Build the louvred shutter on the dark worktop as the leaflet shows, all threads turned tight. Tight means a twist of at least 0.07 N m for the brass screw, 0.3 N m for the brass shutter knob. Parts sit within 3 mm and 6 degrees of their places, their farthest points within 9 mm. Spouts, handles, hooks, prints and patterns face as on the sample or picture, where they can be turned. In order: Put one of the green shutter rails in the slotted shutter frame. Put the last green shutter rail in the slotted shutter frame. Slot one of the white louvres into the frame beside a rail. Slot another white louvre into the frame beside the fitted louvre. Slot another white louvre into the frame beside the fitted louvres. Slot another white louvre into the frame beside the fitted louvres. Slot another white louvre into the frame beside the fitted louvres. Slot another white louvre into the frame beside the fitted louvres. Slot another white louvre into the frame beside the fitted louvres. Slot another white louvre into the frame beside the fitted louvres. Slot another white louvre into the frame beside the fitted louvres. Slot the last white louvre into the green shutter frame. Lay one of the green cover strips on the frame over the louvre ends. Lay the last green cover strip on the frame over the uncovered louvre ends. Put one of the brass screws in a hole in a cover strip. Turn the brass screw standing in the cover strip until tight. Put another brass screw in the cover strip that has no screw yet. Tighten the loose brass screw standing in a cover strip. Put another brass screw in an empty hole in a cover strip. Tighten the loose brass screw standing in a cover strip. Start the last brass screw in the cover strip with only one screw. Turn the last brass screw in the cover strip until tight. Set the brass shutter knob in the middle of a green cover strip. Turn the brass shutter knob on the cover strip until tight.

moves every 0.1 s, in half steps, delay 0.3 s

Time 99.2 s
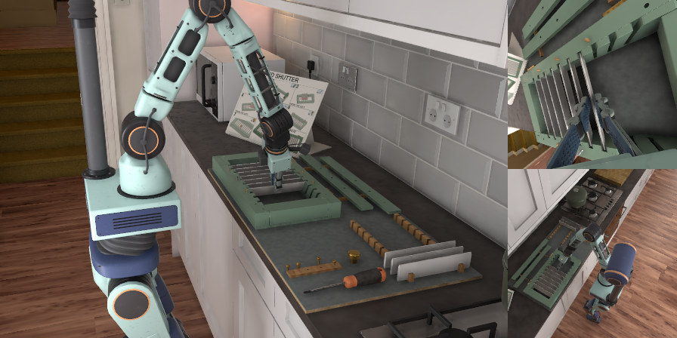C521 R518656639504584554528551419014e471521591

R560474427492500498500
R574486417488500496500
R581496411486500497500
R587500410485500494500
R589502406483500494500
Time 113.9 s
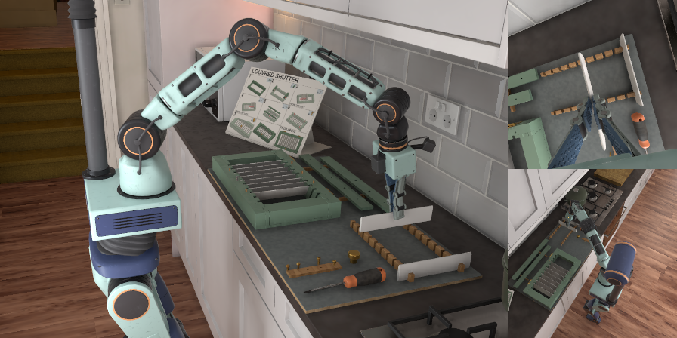C521 R582639562518596521530514406006e495538579

R401502593520498506500
R401500596521500507500
R400500595521500506500
R402500594520500506500
R403500592520500506500
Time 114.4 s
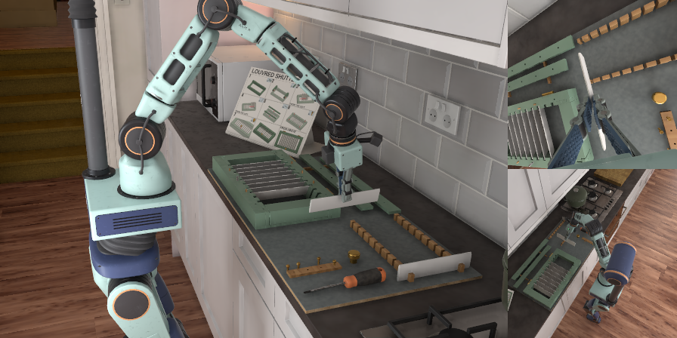C521 R554639587514592537529532410006e477524582

R414504584517500506500
R426512574515500506500
R448518557510498503500
R469520538506498501500
R486520522
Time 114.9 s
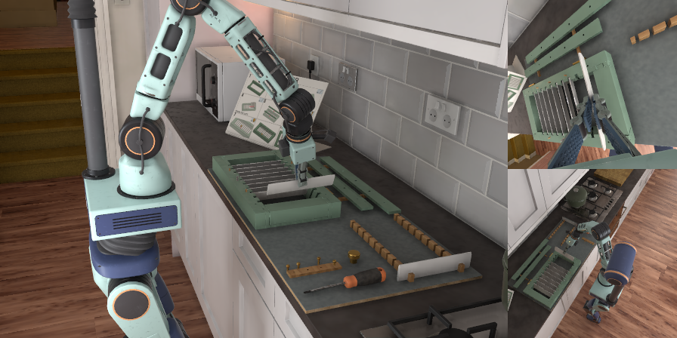C521 R529641611510585551527547416006e463517583

R495514511
R500506504
hold
hold
hold
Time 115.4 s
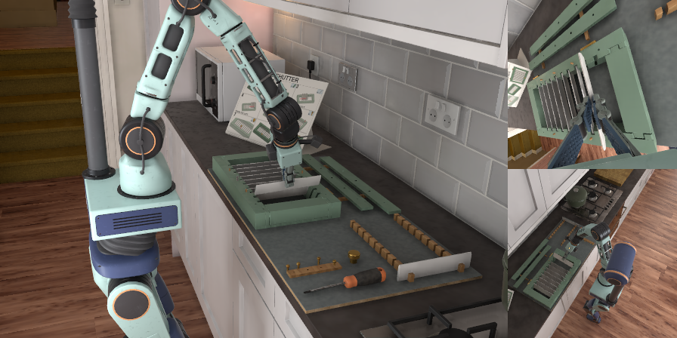C521 R525645617510584554528550418006e464517584

R499504497
R498508499502500501500
R498512504
R497512505e509504509
R496512507
R495510506
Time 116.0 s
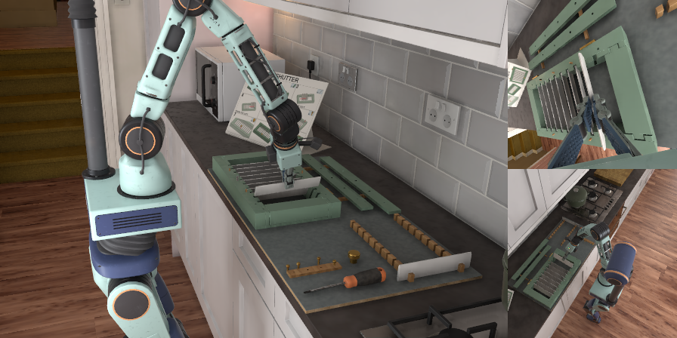C521 R525646617509583555528550418006e466518584

R497512505
R498516508499500502500
R498524513498498504500
R496530516498498504500
R496530516497498505500
